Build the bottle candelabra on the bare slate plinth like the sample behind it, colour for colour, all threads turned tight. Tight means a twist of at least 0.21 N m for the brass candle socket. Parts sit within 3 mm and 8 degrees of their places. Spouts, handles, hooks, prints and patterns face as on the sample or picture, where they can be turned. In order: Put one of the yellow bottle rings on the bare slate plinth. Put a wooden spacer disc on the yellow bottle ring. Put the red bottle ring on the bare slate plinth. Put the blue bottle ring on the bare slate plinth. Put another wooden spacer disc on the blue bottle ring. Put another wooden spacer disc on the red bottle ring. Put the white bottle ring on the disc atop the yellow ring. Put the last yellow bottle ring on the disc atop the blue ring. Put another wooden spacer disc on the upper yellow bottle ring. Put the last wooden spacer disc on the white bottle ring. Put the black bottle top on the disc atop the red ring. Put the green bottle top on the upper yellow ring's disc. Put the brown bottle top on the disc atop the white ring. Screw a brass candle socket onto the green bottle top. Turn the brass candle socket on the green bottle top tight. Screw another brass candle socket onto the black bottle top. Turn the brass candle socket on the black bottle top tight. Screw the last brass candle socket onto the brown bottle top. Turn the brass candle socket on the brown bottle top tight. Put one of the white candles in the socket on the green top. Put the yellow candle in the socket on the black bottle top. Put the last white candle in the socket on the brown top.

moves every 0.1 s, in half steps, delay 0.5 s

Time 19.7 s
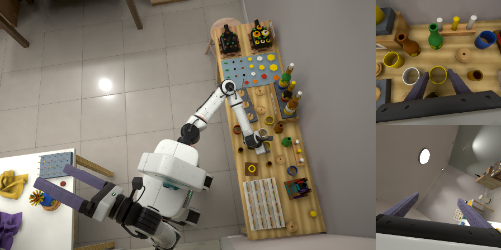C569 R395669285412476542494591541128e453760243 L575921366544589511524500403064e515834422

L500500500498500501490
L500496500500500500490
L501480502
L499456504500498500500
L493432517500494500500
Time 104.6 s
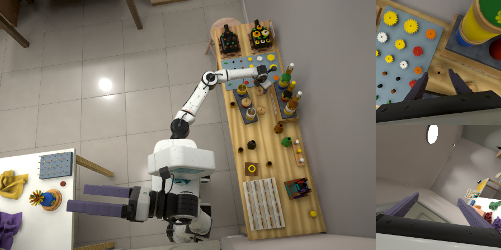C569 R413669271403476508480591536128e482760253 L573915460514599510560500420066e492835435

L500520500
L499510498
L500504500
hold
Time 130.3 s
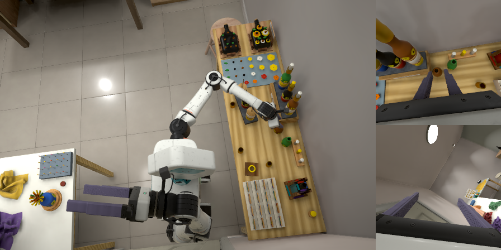C569 R413669271403476508480591536128e482760253 L592885388545589504508500400038e501828430

L507516496
hold
hold
hold
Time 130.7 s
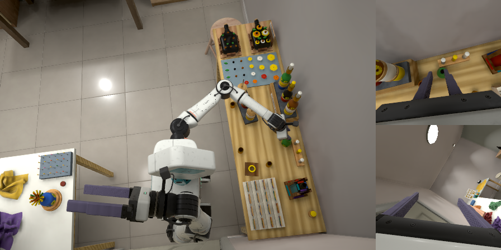C569 R413669271403476508480591536128e482760253 L605898373545589500499500400038e514833417

L498516501500502500500
L498534501e500506500
L501538502
L502528499
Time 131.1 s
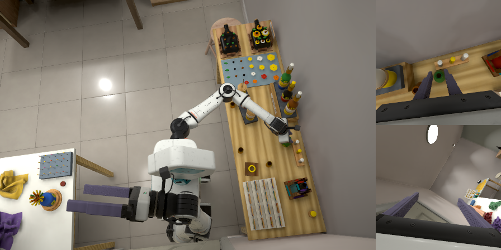C569 R413669271403476508480591536128e482760253 L606901372545589500499500400038e515834416

L499516498
hold
hold
L500500500500500500462
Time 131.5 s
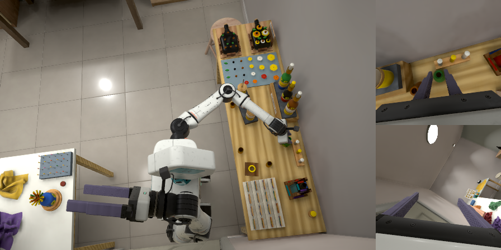C569 R413669271403476508480591536128e482760253 L606906372545589499498500400038e515836416

hold
hold
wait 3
L500496500
L500478500
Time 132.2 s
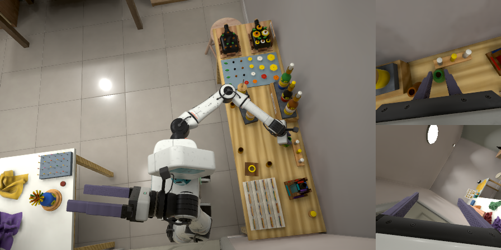C569 R413669271403476508480591536128e482760253 L606908372545589499498500400038e515836416

L499454503
L492428509500496500500
L487410519500492500500
L475408533500488500500
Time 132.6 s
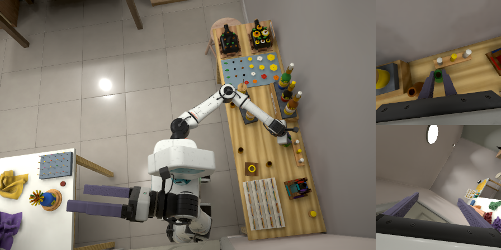C569 R413669271403476508480591536128e482760253 L606908372545589499498500400024e515836416

L463416550501486502500
L456428560500486500500
L450436567498486501500
L447440570501486502500
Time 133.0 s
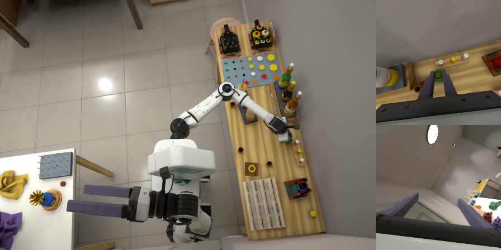C569 R413669271403476508480591536128e482760253 L605894374546589500501500400024e513831418

L447440570501484502500
L447442572500484500500e449480531
L447440572500484500500
L446442572501482502500
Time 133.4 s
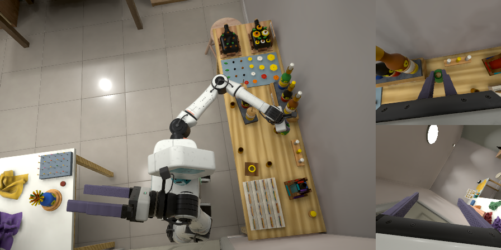C569 R413669271403476508480591536128e482760253 L595877387546589505511500401024e504825427

L446444572501482502500
L444452575501482502500
L441460578500482500500
L438470581500484500500
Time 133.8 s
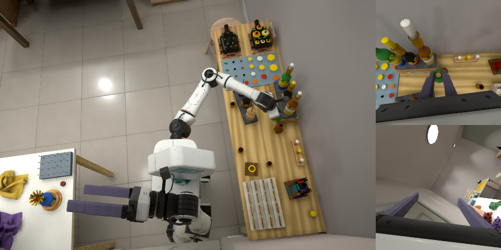C569 R413669271403476508480591536128e481760253 L584864402545589510523500403024e492822435

L437478584501484502500
L437488585501484502500
L437496585500486500500
L435500584502486499500
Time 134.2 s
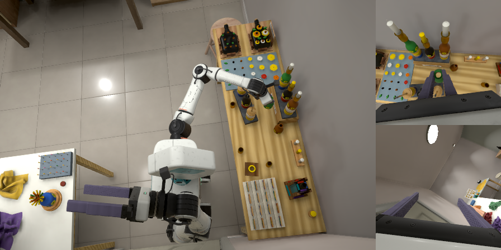C569 R413669271403476508480591536128e481760253 L571853419543589516536500407024e481822440

L435500584502486499500
L442500575500490500500
L451500564501492502500
L469510540501494502500
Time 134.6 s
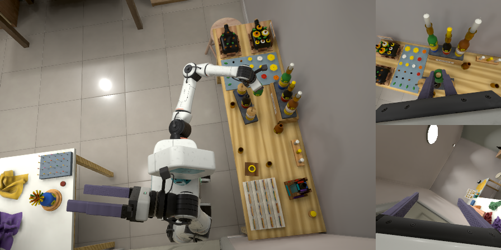C569 R413669271403476508480591536128e481760253 L558851437540589520546499411024e467826444

L487520519
L496516506
hold
hold
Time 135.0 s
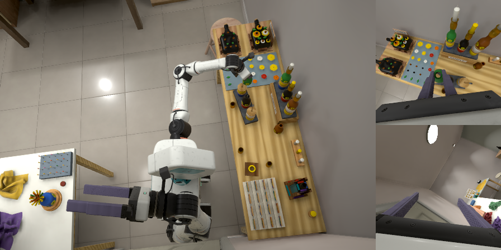C569 R413669271403476508480591536128e481760253 L546851452539589523552499415024e458830445

hold
L502518499
L502540499
L500564500
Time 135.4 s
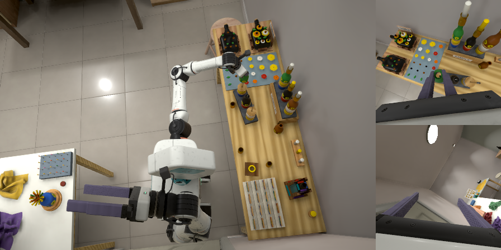C569 R413669271403476508480591536128e481760253 L543853456538589525554500416024e453832445

L499580498
L499582498e471514495
L500572500e480514496
L500548500
L500528500
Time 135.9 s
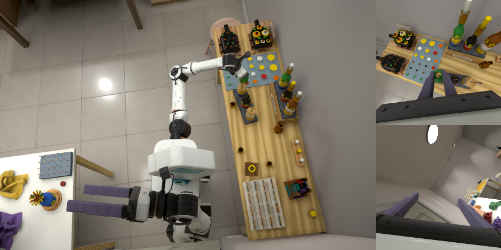C569 R413669271403476508480591536128e481760253 L543859456538589525554500416024e450833445

L499518498
L500514500
L500510500
hold
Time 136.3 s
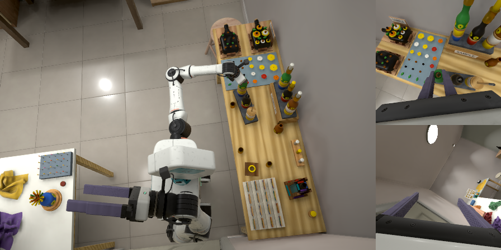C569 R413669271403476508480591536128e482760253 L543876456538589525554500416024e445836445

hold
hold
L500502500500500500514
hold
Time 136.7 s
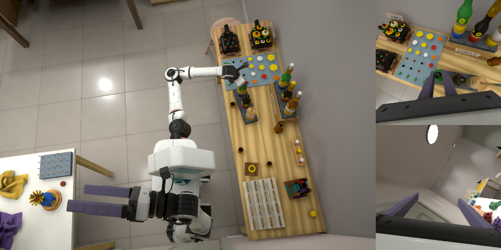C569 R413669271403476508480591536128e482760253 L543880456538589525554500416024e444836445

hold
L501502502
L500490500
L500468500
L505446496500498500500
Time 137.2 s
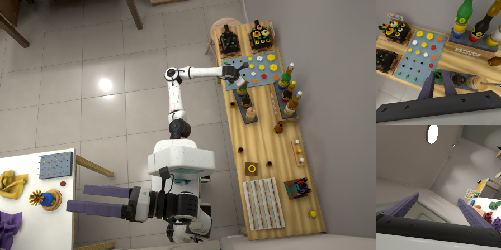C569 R413669271403476508480591536128e482760253 L543880456538589525554500416034e444836445

L511430488
L521438474500496500500
L535462459500496500500
L548494447500496500500
